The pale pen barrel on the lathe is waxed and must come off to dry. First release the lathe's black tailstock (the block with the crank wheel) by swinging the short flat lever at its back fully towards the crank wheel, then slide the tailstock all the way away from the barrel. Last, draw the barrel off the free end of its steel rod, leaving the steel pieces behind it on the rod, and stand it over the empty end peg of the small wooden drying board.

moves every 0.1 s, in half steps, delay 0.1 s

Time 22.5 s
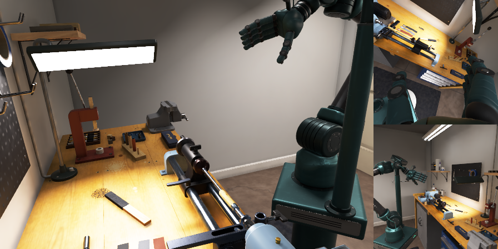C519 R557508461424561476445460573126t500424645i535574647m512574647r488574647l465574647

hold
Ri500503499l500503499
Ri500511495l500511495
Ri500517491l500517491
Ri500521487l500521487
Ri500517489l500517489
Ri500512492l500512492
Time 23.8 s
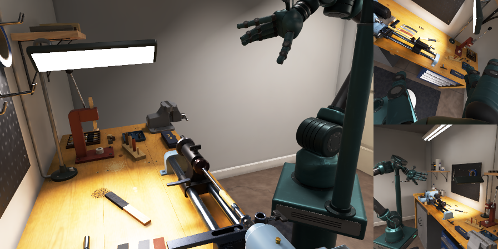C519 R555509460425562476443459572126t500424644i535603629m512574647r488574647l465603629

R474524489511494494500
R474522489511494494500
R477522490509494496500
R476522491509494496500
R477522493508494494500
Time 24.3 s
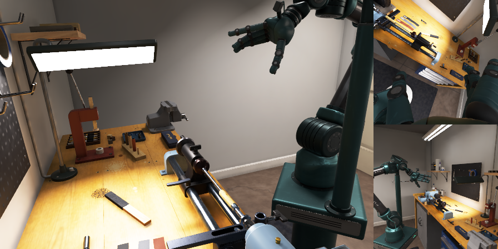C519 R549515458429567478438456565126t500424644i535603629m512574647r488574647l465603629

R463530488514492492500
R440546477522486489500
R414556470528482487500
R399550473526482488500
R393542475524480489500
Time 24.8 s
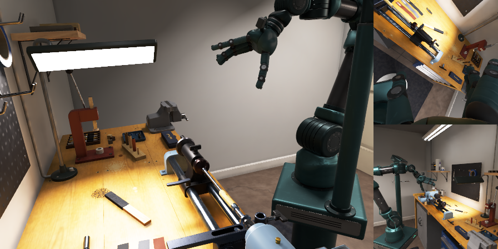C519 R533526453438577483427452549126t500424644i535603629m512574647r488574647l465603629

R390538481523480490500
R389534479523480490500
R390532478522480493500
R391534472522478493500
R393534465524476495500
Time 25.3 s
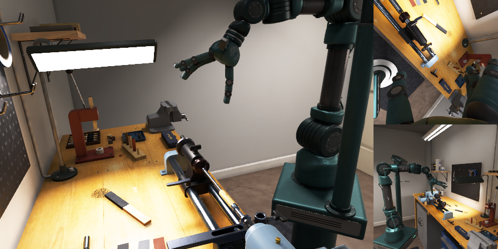C519 R506535447448584489416451525126t500424644i535603629m512574647r488574647l465603629

R398532454525474496500
R405530444524472499500
R409530439524470499500
R410530438524468499500
R412532434524468499500
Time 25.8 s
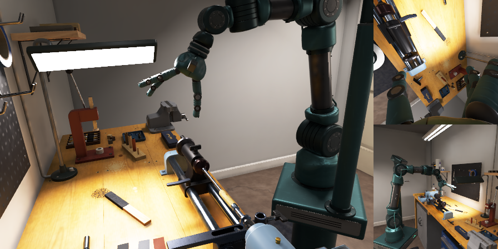C519 R482543434452588495412452493126t500424644i535603629m512574647r488574647l465603629

R420530430523468500500
R441534422524468502500
R464540412524468505500
R485542401522468506500
R497546397523470507500
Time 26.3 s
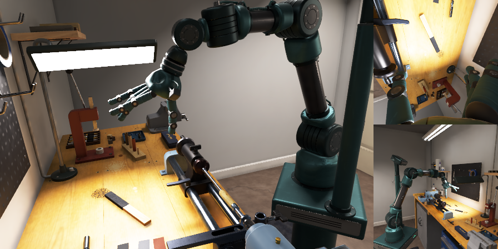C519 R469552414452588500420456460126t500424644i535603629m512574647r488574647l465603629

R503546395523470507500
R508548394523468507500
R506546395523468507500
R506550392523468507500
R506552405522472506500
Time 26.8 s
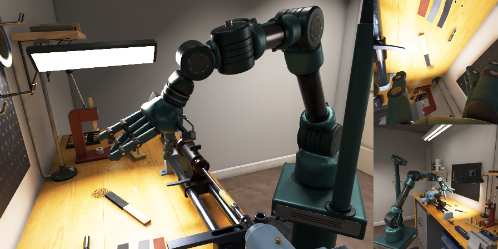C519 R470563387446584504437463432126t500424644i535603629m512574647r488574647l465603629

R504554426516478505500
R504550452510486503500
R500538477
R499522496
hold
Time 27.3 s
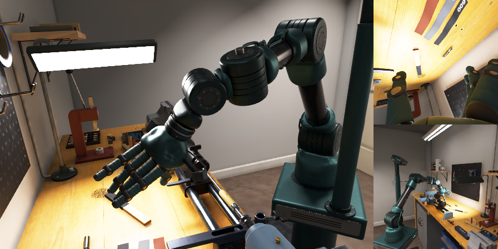C519 R470574376444583504446467422126t500424644i535603629m512574647r488574647l465603629

R501504502500500500500
hold
hold
R514512509
R526526518498502501500
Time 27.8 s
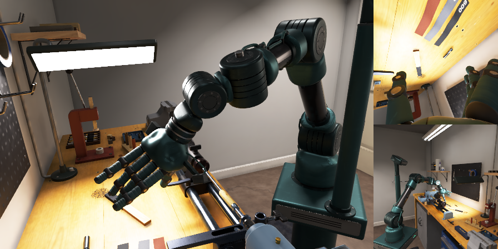C519 R471575377444583504446467422126t500424644i535603629m512574647r488574647l465603629

R527534522497504502500
R513534520498504501500
R502522519
R497510520499502498500
R491498524496506501500
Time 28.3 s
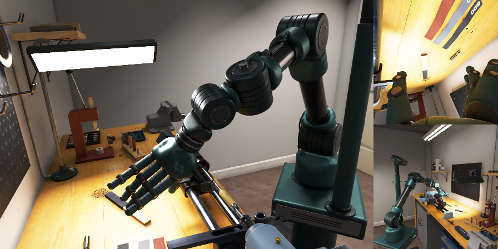C519 R475581381443582505444466424126t500426645i535603629m512574647r488574647l465603629

R484496532495510504500
R479494538496514505500t500495498
R480494540496514505500t500494497
R481494542494514505500t500493497
R483492540494514505500t500492496
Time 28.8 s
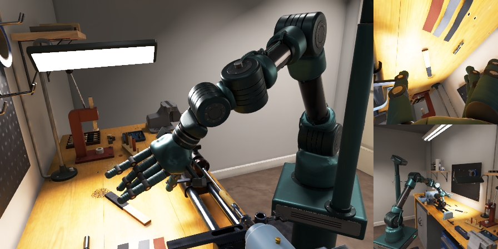C519 R471580388442581507436459435126t500429647i535603629m512574647r488574647l465603629

R481492527495516506500t500490496
R477492513493520508500t500489495
R472490506490522507500t500490495
R467490513490524507500
R470494517494516505500t500501500
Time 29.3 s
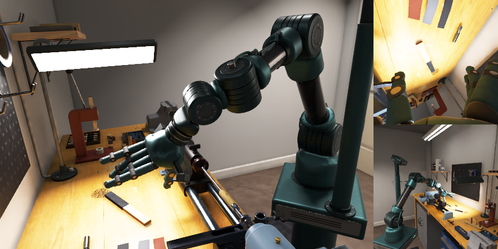C519 R465578392439578512427450452126t500420642i535603629m512574647r488574647l465603629

R480500517497508502500t500504502
R495496516
R506498515
R517496512
R522500513
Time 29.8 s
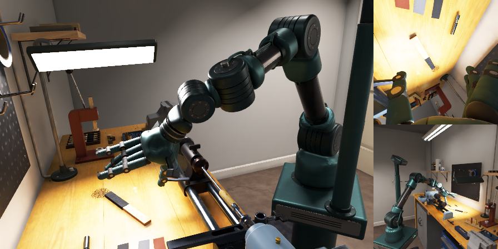C519 R464578396438578512426448456126t500428646i535603629m512574647r488574647l465603629

R525502513
R525502516502500499500t500491496
R520502520t500485494
R517504522t500480492
R512504526t500474490
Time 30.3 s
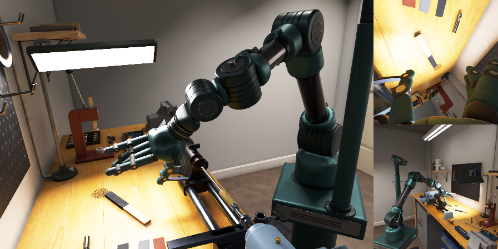C519 R467577398437577512427447457114t500442651i535603629m512574647r488574647l465603629

R513504528t500470487
R512504529t500466485
R513504528t500463482
Rt500459479
R515506514t500457477
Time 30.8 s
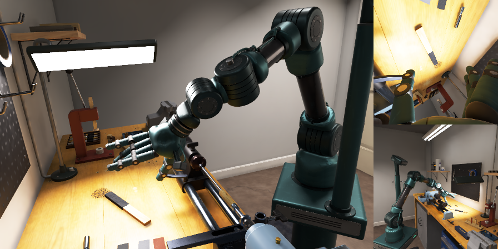C519 R466577403436576511428446456114t500441651i535603629m512574647r488574647l465603629

Rt500457476
Rt500458476
Rt500458476
Rt500459476
hold
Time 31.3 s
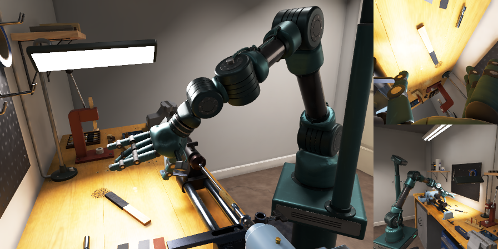C519 R467577403437577512428447456126t500423644i535603629m512574647r488574647l465603629

hold
Rt500479485
Rt500485488
Rt500491493
Rt500495496
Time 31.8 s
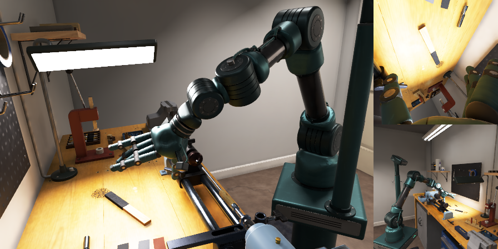C519 R468578403437577512427447457126t500409635i535603629m512574647r488574647l465603629

Rt500497498
Rt500500501
Rt500502502
Rt500505503
Rt500507504
Rt500508505
R497500502t500508505
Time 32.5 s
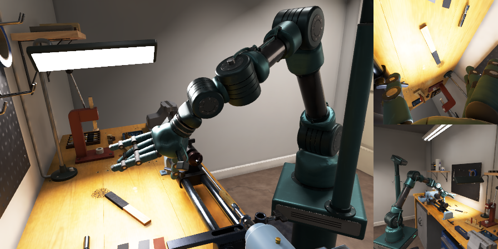C519 R468578404438577513426448456126t500415639i535603629m512574647r488574647l465603629

R486500501t500508505
R472500503t500506503
R463502511
R460502520
R467502523
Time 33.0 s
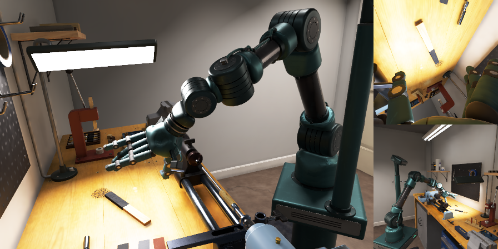C519 R463578405438578513426449456126t500423644i535603629m512574647r488574647l465603629

R476500518
R487500510
R495500504
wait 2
R503500500
R512500509
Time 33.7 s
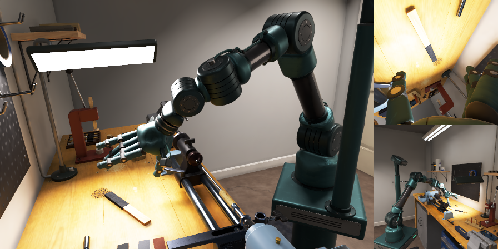C519 R459578408438578513426449456126t500424644i535603629m512574647r488574647l465603629

R522500516500502500500
R526498518
R525500513
R524500515
R522500516t500492497
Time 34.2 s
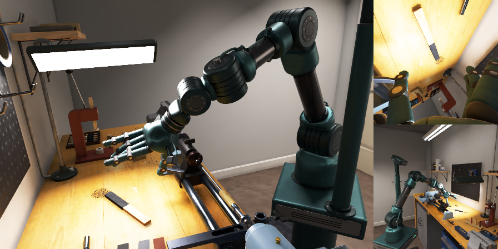C519 R463578411438577513426448457123t500433648i535603629m512574647r488574647l465603629

R516500515t500486495
R514502515t500482492
R510502513t500478490
R508502514t500475488
Rt500471487
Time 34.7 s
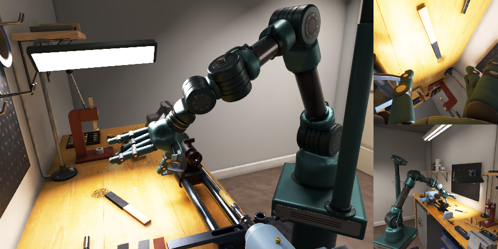C519 R465578412437577512427447457116t500439650i535603629m512574647r488574647l465603629

Rt500469485
Rt500469484
Rt500469483
Rt500468482
Rt500468481
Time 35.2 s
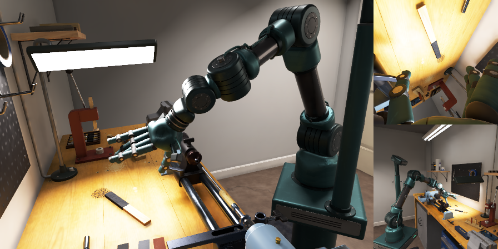C519 R464577413437577512427447457124t500431647i535603629m512574647r488574647l465603629

Rt500469481
Rt500471481
hold
Rt500476484
Rt500478486
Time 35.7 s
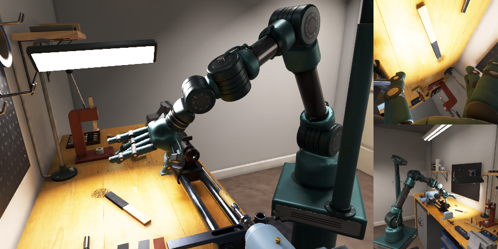C519 R465578413437577512427447457126t500421642i535603629m512574647r488574647l465603629

Rt500483489
Rt500488493
Rt500492496
R503500508t500495497
R498500521t500498499
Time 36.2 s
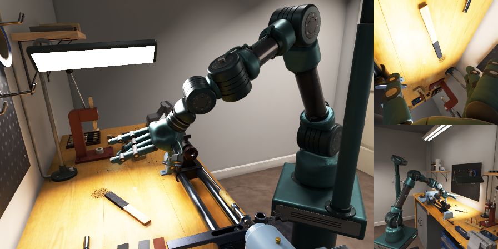C519 R465578413438577513426447457126t500413639i535603629m512574647r488574647l465603629

R491500537t500499500
R483500553t500501501
R480498560t500502502
R483498553t500503502
R487498542t500503502
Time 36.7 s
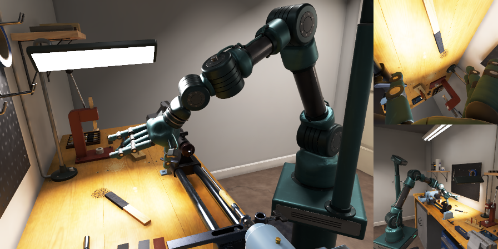C519 R462578423438577513426448458126t500419642i535603629m512574647r488574647l465603629

R490500533t500502501
R493500528t500501500
R496500518t500499499
hold
Rt500493497
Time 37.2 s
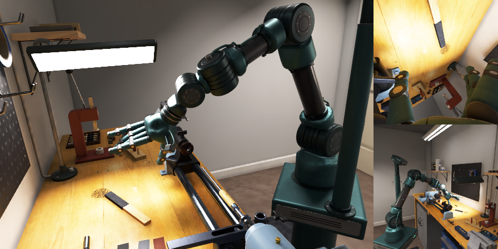C519 R460578427438577513426448458126t500429647i535603629m512574647r488574647l465603629

Rt500491496
Rt500490495
R497500500t500497497m500497500r500497500
R489498486t500502498m500493500r500493500
R493490468498496494500t500505498m500490500r500490500
R510480450488494491500t500509499m500490500r500490500
R533472447478492487500t500509499m500490499r500490499
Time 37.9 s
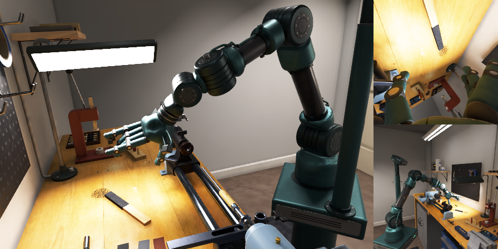C519 R460576422440580510425449458112t500433645i535603629m512563647r488563647l465603629

R553472450471492482500t500508499m500490499r500490499
R563474457469492479500t500507500m500489500r500489500
R567472459467490480500t500507500m500489500r500489500
R570472460467490480500t500507499m500489500r500489500
R570474460466490478500t500508499m500488500r500488500
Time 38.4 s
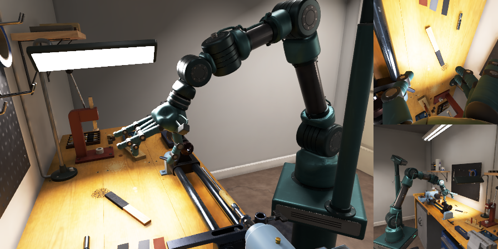C519 R475569410454587485420451465087t500443645i535603629m512547647r488547647l465603629

R569476455467492477500t500509499m500488500r500488500
R568478454469492476500t500509500m500488500r500488500
R569482445469492473500t500510500m500488500r500488500
R569486442471492472500t500511500m500488500r500488500
R570490437469490473500t500511500m500488500r500488500
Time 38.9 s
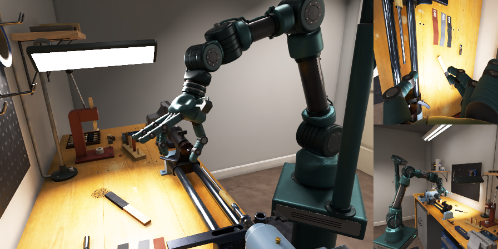C519 R492564397473588460413460471059t500453644i535603629m512530647r488530647l465603629

R572494436469490473500t500510500m500495500r500495500
R570500437468488474500t500511500m500495500r500495500
R570502437469488476500t500512500m500497500r500497500
R564508442473488478500t500512500
R554520449478490481500t500512500
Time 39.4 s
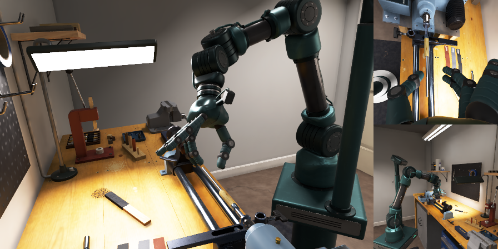C519 R510564381495578438409471471037t500467645i535603629m512522647r488522647l465603629

R537526462485492486500t500503499m500497499r500497499
R517526477t500509498i500498502m500492498r500492498l500498502
R506520488t500502500i500500499m500500501r500500501l500500499
Rt500501500m500501501r500501501
Rt500507498i500499501m500498499r500498499l500499501
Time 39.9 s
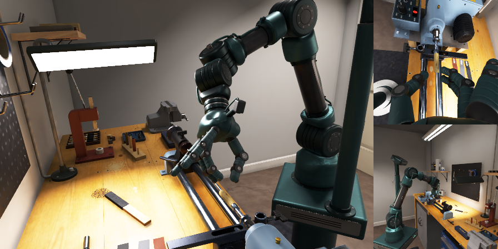C519 R515569376502574433408474469027t500474644i535600631m512519647r488519647l465600631

Rt500502500i500504496m500502500r500502500l500504496
Ri500504496l500504496
R499502498t500499501i500503497m500501501r500501501l500503497
R500510490t500502501
R498520481t500499500i500502498m500499500r500499500l500502498
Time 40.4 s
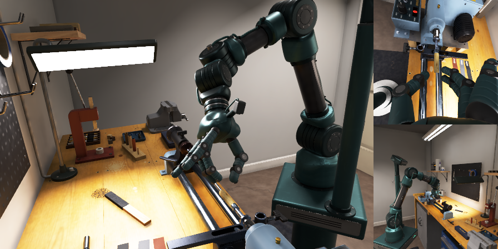C519 R515569375502574433408474469025t500476644i535600632m512519647r488519647l465600632

R499526478t500500501i500503497m500499500r500499500l500503497
R497526480498502501500
R501522482t500501500i500503497l500503497
R501518484i500504497l500504497
Rm500499500r500499500
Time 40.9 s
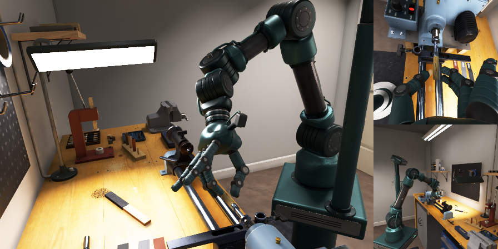C519 R515575370501574432408474470024t500477644i535599633m512519647r488519647l465599633

R499504496i500503497l500503497
Rt500501500i500500499l500500499
Rt500503500i500501499m500497500r500497500l500501499
Rt500505500m500495500r500495500
Rm500495500r500495500
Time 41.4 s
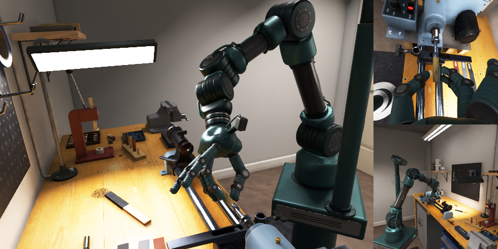C519 R514575370501574432408474470021t500478644i535602630m512517647r488517647l465602630

Rt500505500m500495500r500495500
Rt500505500m500495500r500495500
Rt500505500m500498500r500495500
Rt500505500m500500499r500495500
Rt500501499m500498499r500499499
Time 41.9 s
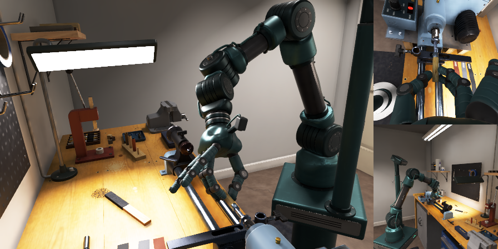C519 R514575370501574432408474470010t500484645i535603629m512513647r488510647l465603629

Rt500500499i500498502l500498502
R498498501i500497502r500500499l500497502
R498496504i500497502l500497502
R498498507
R497498510t500501500i500500501l500500501
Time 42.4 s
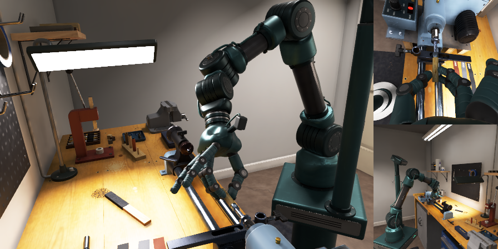C519 R514575370501574432408474470010t500483644i535599632m512512647r488510646l465599632

R495500514
R495500516
R493500518i500499501l500499501
R494500519
R493500520
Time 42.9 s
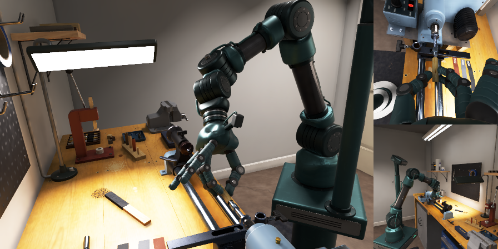C519 R513575374501574432408474470010t500483644i535599632m512512647r488510646l465599632

R495500516
R497500510
hold
hold
hold
R497500512t500504499m500496499r500497499
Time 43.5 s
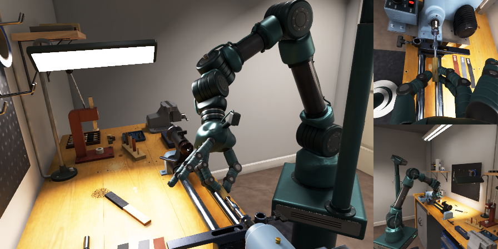C519 R512575376501574432408474470010t500483644i535599632m512512647r488510646l465599632

R491500527t500507497i500497503m500494498r500495498l500497503
R485500549i500494505r500494498l500494505
R478500564t500507498i500493505m500494498l500493505
R477500573i500494505l500494505
R477502573i500496503l500496503
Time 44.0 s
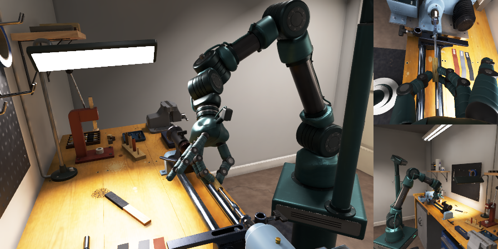C519 R508575388500574432408473471007t500484644i535592638m512511646r488509646l465592638

R478502574i500494504l500494504
R477500573i500496503l500496503
R480500560i500498501l500498501
R485500546
R489498531
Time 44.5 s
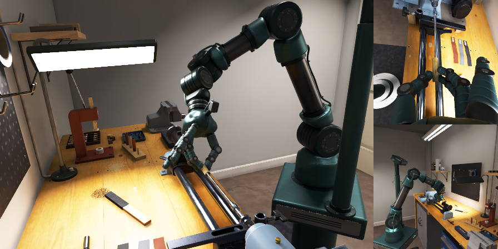C519 R503575404500573432408473471007t500485644i535587641m512511647r488509646l465587641

R493494523i500498501l500498501
R495488514i500496502l500496502
R498482507
R498476501i500496502l500496502
R500472500t500506498i500496502m500493498l500496502
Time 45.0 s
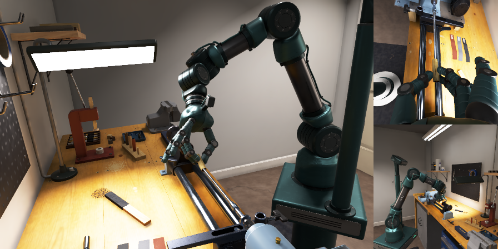C519 R502572408501574432408474470005t500486644i535584643m512510646r488508646l465584643

R500466500
R498460507
R483446528503498508500t500506498i500497501m500493497l500497501
R469434551505496516500
R456438574509494528500
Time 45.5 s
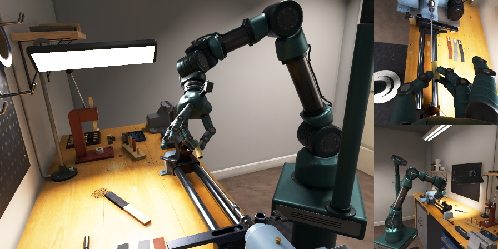C519 R499560413498575434410470469004t500486644i535579645m512510647r488507646l465579645

R445454587511494534500
R436476591512494536500
R430490593513494538500
R427504593515494536500
R426512591517492535500
